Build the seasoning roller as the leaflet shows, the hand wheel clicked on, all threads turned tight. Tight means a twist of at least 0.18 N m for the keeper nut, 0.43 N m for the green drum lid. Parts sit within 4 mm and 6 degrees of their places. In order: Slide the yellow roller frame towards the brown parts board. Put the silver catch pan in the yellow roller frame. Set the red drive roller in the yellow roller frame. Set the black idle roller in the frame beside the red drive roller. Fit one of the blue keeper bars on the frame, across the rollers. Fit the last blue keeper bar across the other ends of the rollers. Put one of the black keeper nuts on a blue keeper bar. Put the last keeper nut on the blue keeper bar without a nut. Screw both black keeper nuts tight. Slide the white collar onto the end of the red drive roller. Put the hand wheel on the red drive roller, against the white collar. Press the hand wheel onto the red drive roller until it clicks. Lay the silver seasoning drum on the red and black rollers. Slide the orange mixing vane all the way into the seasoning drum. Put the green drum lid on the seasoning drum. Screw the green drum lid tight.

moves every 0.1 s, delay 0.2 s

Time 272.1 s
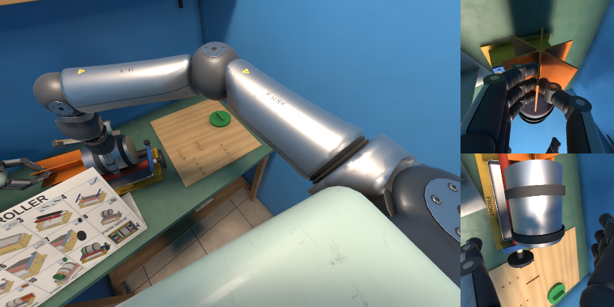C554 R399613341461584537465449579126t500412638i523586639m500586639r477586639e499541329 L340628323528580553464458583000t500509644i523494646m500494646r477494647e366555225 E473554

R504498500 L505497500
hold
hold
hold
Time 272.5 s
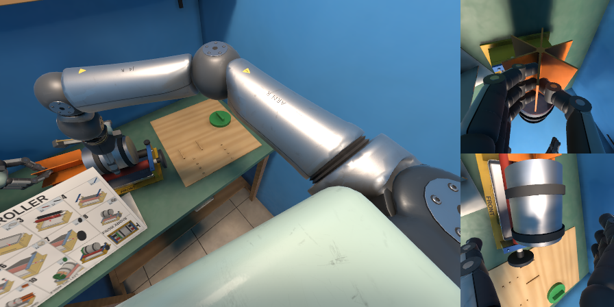C554 R400613341461584537465449579126t500412638i523586639m500586639r477586639e499541330 L341628324528580553464458583000t500509644i523494646m500494646r477494647e366554225 E473554

R497509504
R493519508499500500500e493521495
R490527511e491533494
R488530513e490533493 Lm500512495
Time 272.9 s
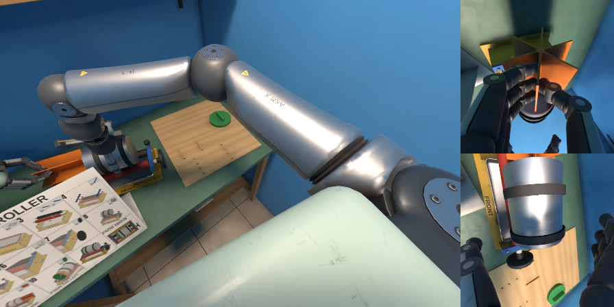C554 R398616343461584537465449579126t500412638i523586639m500586639r477586639e499542329 L341628324528580553464458583000t500509644i523494646m500494646r477494646e366554225 E473554

R489529513500500501500e489528488
R490526510e488519487
R491521509
R493518507
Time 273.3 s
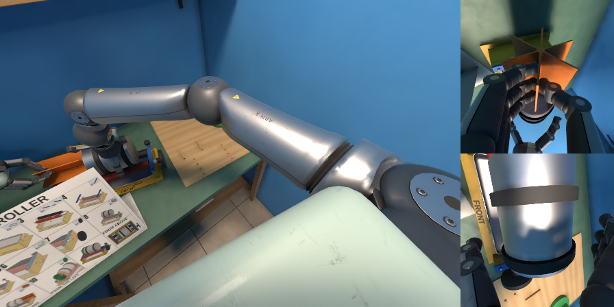C554 R393629348461585536465451580126t500412638i523586639m500586639r477586639e495555326 L341629323528580553464458583000t500509644i523494646m500494646r477494647e366555224 E473554

R497509505
R501503501
hold
hold
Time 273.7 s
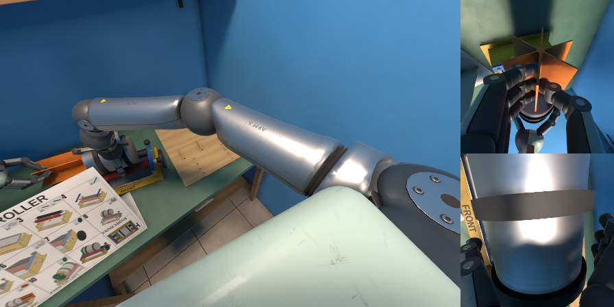C554 R390635351461585536465450579126t500412638i523586639m500586639r477586639e492558322 L341628324528580553464458583000t500509644i523494646m500494646r477494647e366554224 E473554

Rt500505503i500499501m500500501r500498502
Rt500508505i500496503m500496503r500495504
Rr500494504
Rt500506504i500495503m500494504r500492504
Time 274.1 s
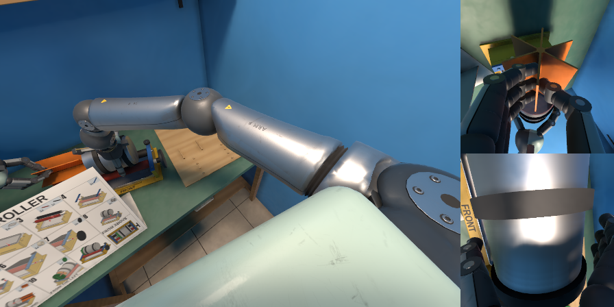C554 R390635351461585536465450579126t500414639i523586639m500586639r477586640e492559322 L341628324528580553464458583000t500509644i523494646m500494646r477494647e366554224 E473554

Rt500506503i500495503m500494503r500492504
Ri500495503m500494503
Rt500505502m500494503r500495502
Rt500502501i500496502r500496501
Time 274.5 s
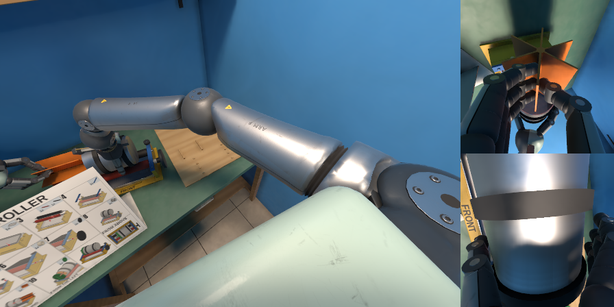C554 R390635351461585536465450579126t500420643i523581642m500581643r477578644e492559322 L341628324528580553464458583000t500509644i523494646m500494646r477494647e366554224 E473554

Ri500496503m500497502r500501500
Rt500501500i500496502m500497501
Rt500503501i500496502m500496501
Ri500494501m500495501 Li500512495r500516492
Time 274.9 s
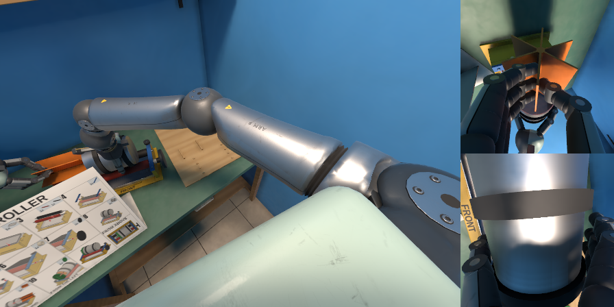C554 R390635351461585536465450579126t500424645i523576646m500575646r477575646e492558322 L341628324528580553464458583000t500509644i523494646m500494646r477494647e366554224 E473554

Rt500503500i500495500m500495500
Rt500504500i500496500m500495500
Rt500504500i500496500m500496500
Rt500503500i500496500m500496500
Rt500503500i500496500m500496500
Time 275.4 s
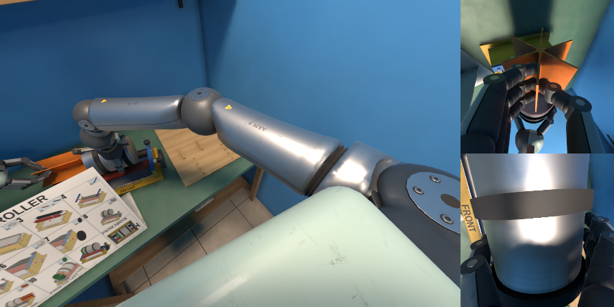C554 R390635351461585536465450579119t500429645i523568647m500566647r477577645e492558322 L341628324528580553464458583000t500509644i523493646m500494646r477494646e366554224 E473554

Rt500498500i500496500m500501500
Ri500496500
Rt500514503i500494501m500492501r500491503
Rt500531505i500486503m500483503r500482506
Rt500544502i500478503m500476502r500476506
Ri500477503
Rt500543501i500476502m500476502r500481505
